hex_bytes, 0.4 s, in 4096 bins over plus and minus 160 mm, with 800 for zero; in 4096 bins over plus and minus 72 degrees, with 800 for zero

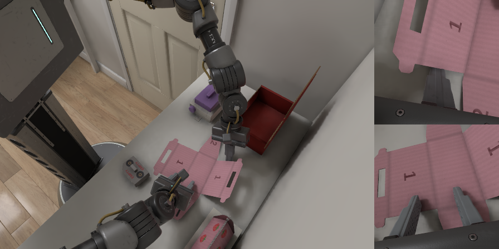R -12 746 258, 31 72 62, 90 0 -45, 50. L 143 730 330, 5 88 -47, -86 27 42, 0. Base. Camera 763, 0 84 54, 100 0 0

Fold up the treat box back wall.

8008008008008008008B688694774875586F7B4FFF800800800
